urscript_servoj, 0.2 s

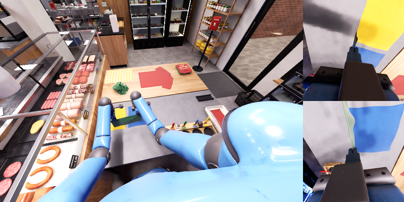R joints -13 27 79 0 -106 -71, 579 -98 202, -1 0 -100, 100 -9 -1, 2. L joints -12 30 74 0 -105 97, 596 104 203, -1 0 -100, 100 -9 -1, 2. Torso joints 816. Base. Camera 103 -29 938, 60 -23 -77, -36 -93 0
servoj([-0.2339, 0.4727, 1.3748, -0.0025, -1.8547, -1.2456]) # right
rq_move(249) # right
servoj([-0.2108, 0.5202, 1.2995, 0.0044, -1.8278, 1.6921]) # left
rq_move(250) # left
set_torso([0.816])
set_base([0.000, 0.000, 0.0000])

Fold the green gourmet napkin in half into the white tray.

servoj([-0.2258, 0.4777, 1.3719, -0.0038, -1.8584, -1.2569]) # right
rq_move(255) # right
servoj([-0.2175, 0.5303, 1.2846, 0.0054, -1.8205, 1.6992]) # left
rq_move(255) # left
set_base([0.000, 0.000, 0.0003])
